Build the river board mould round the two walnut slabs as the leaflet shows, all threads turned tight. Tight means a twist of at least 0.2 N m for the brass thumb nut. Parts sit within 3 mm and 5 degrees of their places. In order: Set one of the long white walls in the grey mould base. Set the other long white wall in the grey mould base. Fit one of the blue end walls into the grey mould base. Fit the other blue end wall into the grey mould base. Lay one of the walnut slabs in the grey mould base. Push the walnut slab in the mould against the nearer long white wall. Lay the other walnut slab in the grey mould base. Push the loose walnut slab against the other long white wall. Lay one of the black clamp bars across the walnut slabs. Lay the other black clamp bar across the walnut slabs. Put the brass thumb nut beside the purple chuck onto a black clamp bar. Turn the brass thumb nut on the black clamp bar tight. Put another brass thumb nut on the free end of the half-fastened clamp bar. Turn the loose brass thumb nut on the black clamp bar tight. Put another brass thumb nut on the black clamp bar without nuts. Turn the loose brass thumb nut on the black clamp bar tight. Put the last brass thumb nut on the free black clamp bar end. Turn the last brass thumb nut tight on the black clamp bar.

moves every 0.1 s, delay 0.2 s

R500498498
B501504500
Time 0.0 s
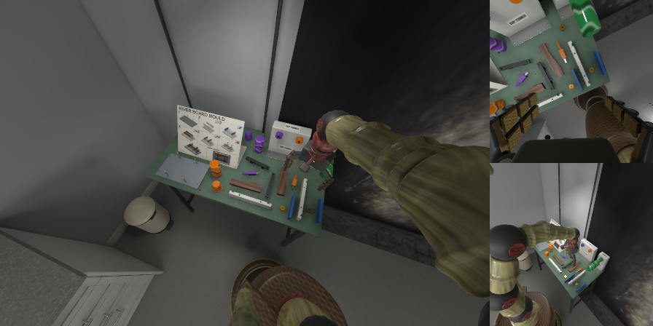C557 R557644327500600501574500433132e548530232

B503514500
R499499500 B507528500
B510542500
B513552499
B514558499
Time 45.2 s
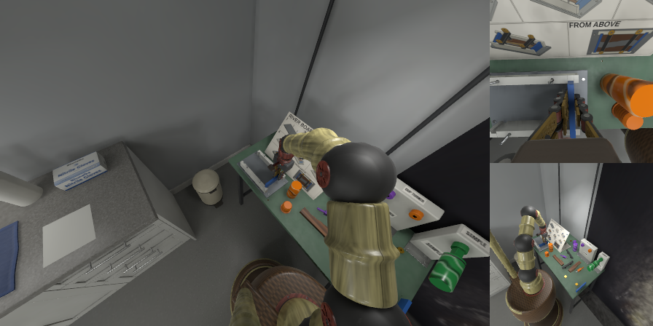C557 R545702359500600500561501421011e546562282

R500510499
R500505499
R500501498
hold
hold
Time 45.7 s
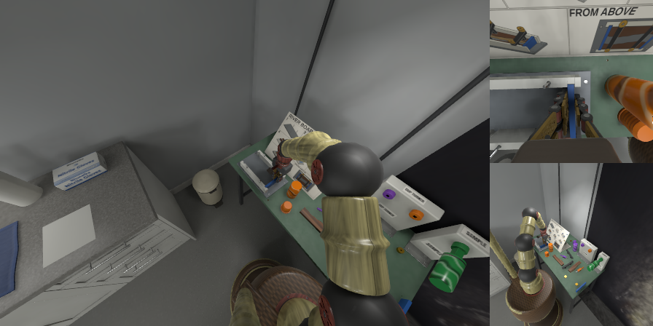C557 R545708359499600500561501421011e546565284

R500500499500500499513
hold
hold
hold
hold
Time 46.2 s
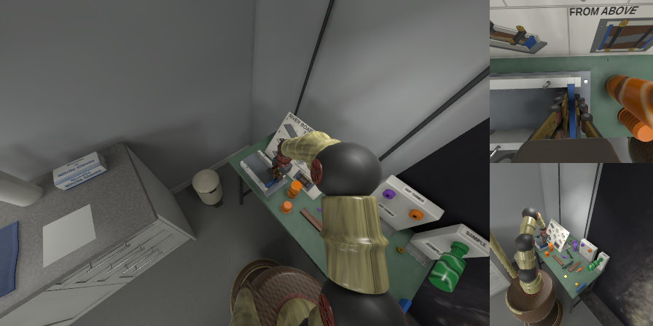C557 R545708360500600500561500421011e546565285

R500499498501500500500
hold
hold
hold
hold
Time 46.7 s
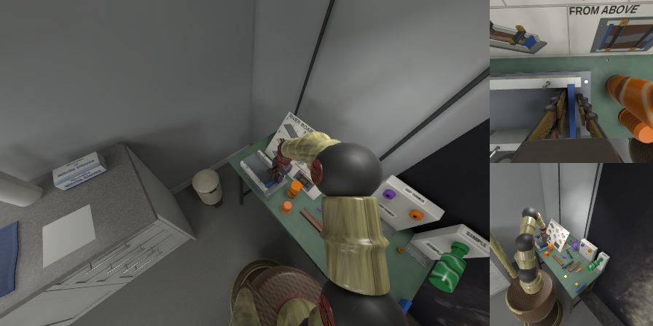C557 R545709359500600501561501421024e546565284

R500487499
R500474499500500500508
R500458499
R501449498
R502444497
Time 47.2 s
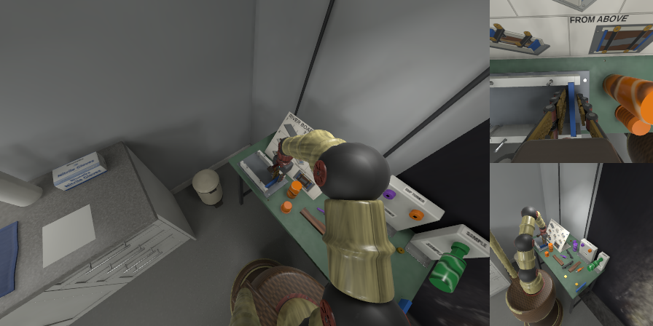C557 R545697359500600501561501421024e546560280

R505446493
R508453488
R512461483
R517469476
R522477470
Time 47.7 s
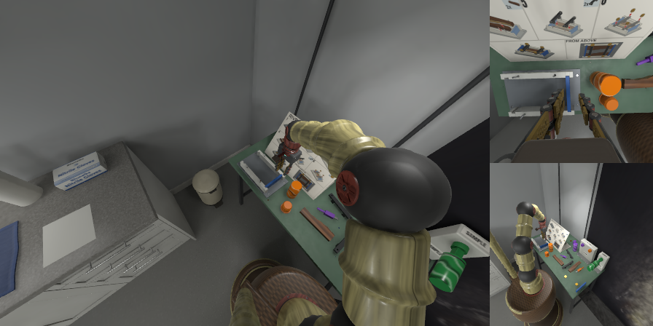C557 R548675355500600501561501421032e547548266

R527488463
R531496458
R535504452
R538508447
R539511444499501500500
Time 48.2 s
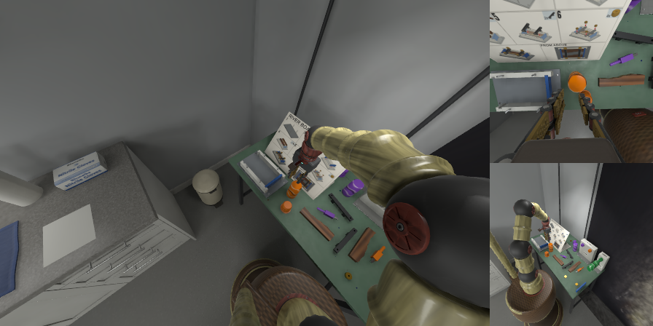C557 R563670336500600502561502421032e552540250

R539511445
R540512445
R540511445
R540511445
R540511445
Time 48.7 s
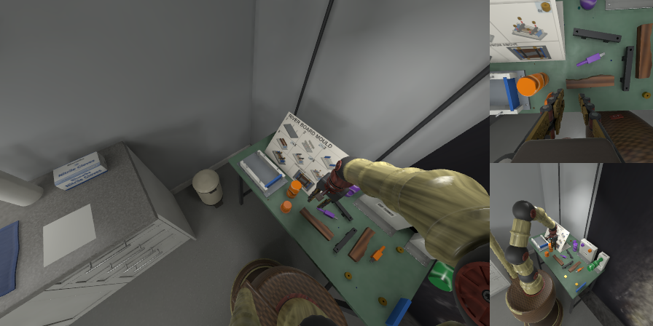C557 R584677309499600501560502420032e556537236

R540511445
R540511445
R540511446
R540512446
R541512445
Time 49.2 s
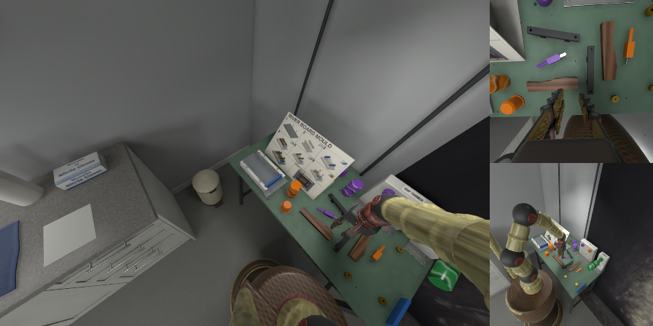C557 R605683281499600502560502420032e561536227

R541512445
R541512445
R541512445499501499500
R541511445
R540511445
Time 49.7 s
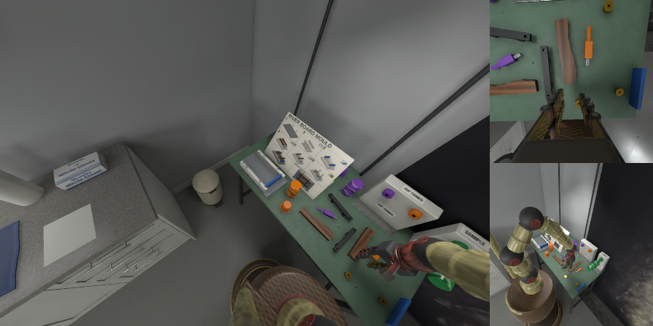C557 R626690253499600502560502420032e570538222

R540511446
R539512448
R535510454
R529508461
R521505472
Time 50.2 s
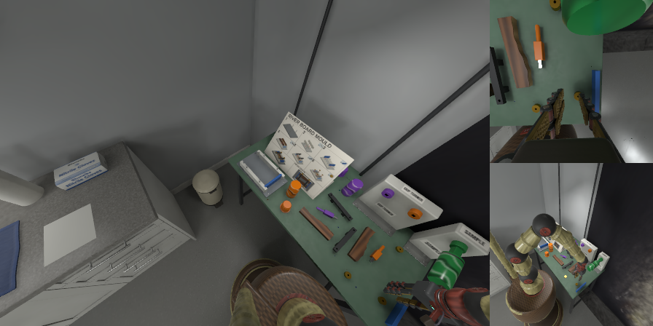C557 R645697227499600502560502420032e585543215

R514503481
R507501491
hold
hold
hold
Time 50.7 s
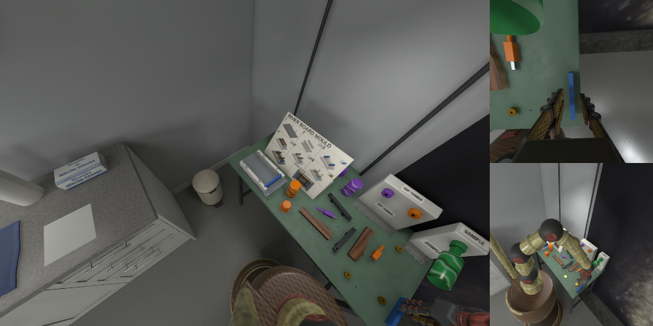C557 R652699218500600501560501420032e590546213

R499499499
hold
hold
R498499501
hold
R498498500
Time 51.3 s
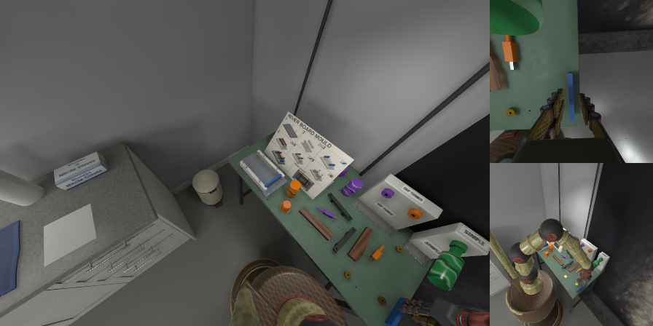C557 R652699218500600500560500420032e590546213

hold
hold
R499507500
R499515499500499500500
R499522499
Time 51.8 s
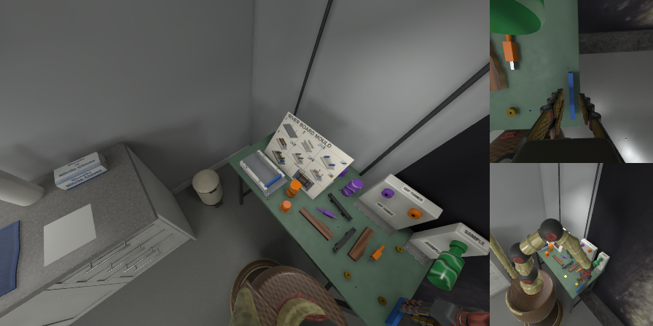C557 R652699218500600500560500420032e591546213

R500522500
R498519500
R498514500
R498507500
R499501500
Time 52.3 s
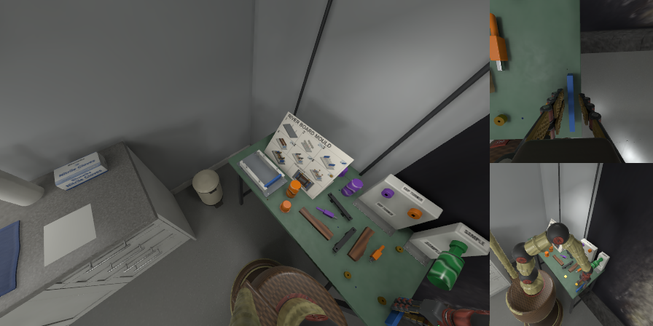C557 R652710218499600500560501420032e599552213

hold
R499498500500500500468
hold
hold
hold
hold
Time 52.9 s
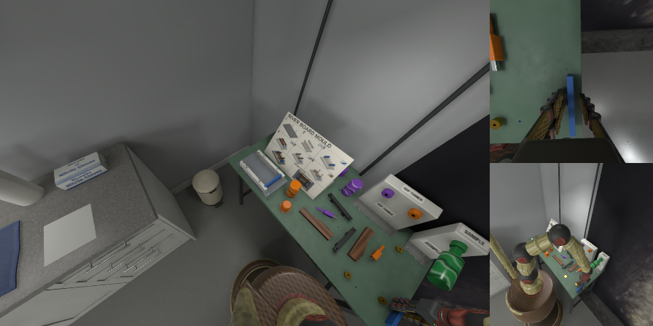C557 R652712218499600500560501420032e600553213

hold
hold
hold
hold
hold
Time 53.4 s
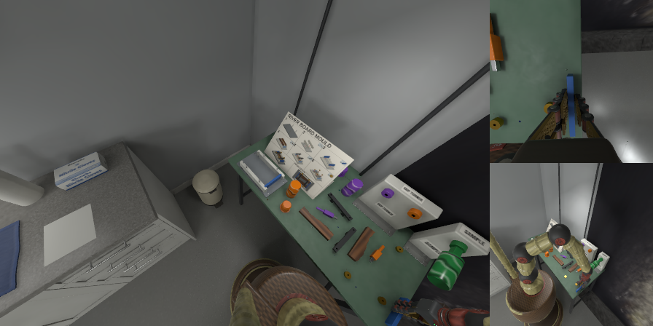C557 R652712218500600500560501420012e600553213

hold
hold
hold
hold
R498486500
R496475502
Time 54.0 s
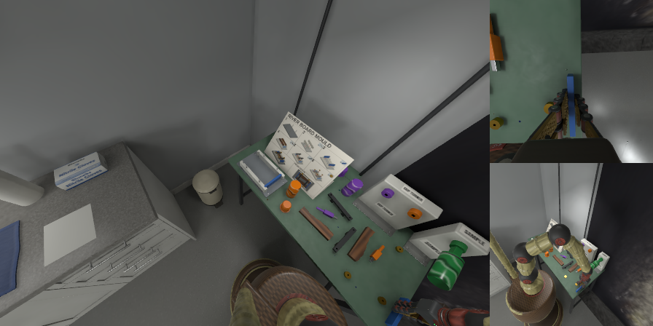C557 R652712218500600500560500420011e600553213

R487472511
R475478521
R463485533
R455490541500500500500
R450493545
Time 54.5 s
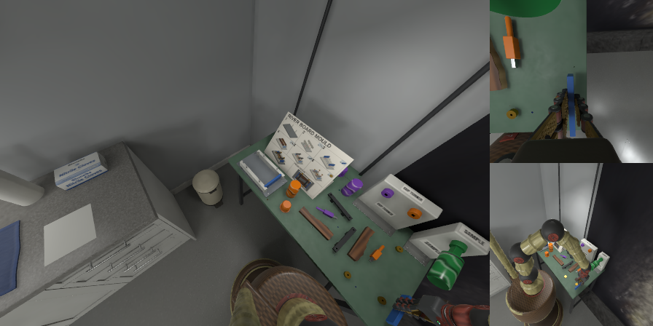C557 R646702224500600500560500420011e586545216

R448493545
R448493545
R448492545
R449492546
R449493546
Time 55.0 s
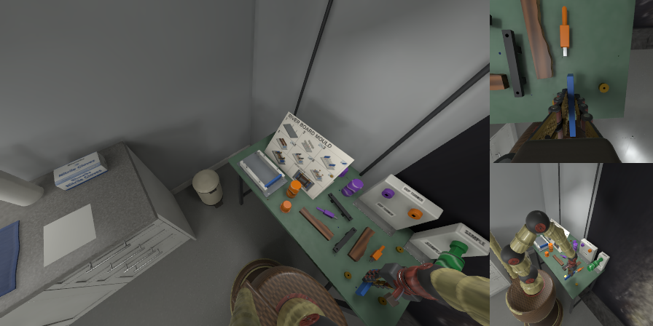C557 R618698249501600499560498420011e570540223

R449493545
R449493545
R449493545
R449493546
R449492546
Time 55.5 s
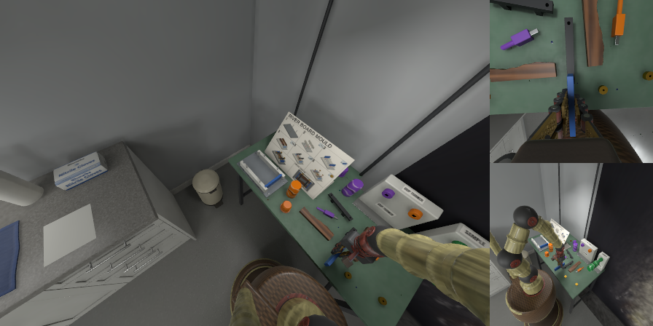C557 R594695271501600499560498420011e558538227

R449493546
R449493546
R450493546501499502500
R450492546
R450492546501500501500
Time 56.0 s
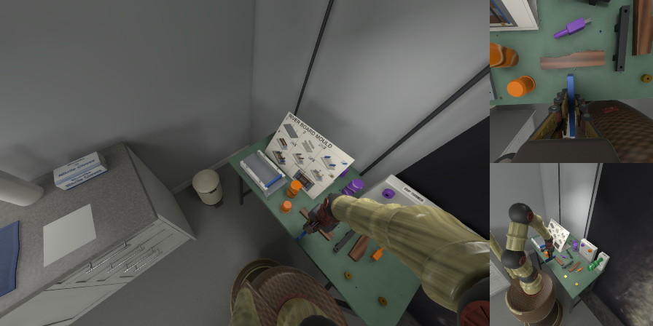C557 R567692295501600500560499420011e551538237

R450493547
R451493548
R454492551
R457492554
R461493557
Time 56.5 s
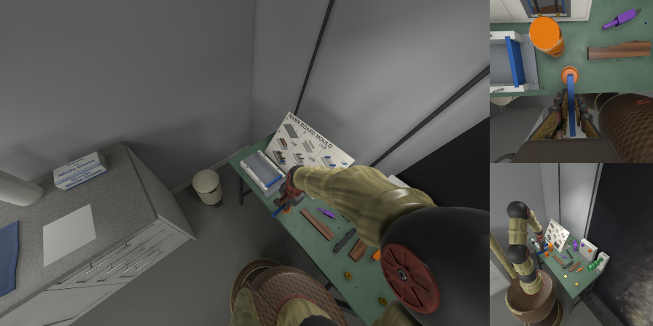C557 R541688319501600500561499421011e543542251

R465493559
R470493561
R474493563502500501500
R479493566
R484493566
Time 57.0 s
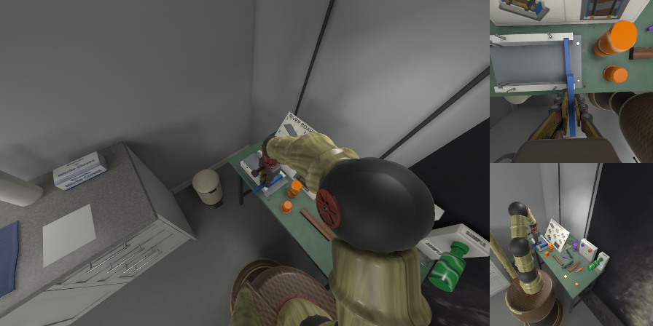C557 R522685352500600500561500421011e536552270

R487493567
R488494565
R490499558
R491506548
R494518534
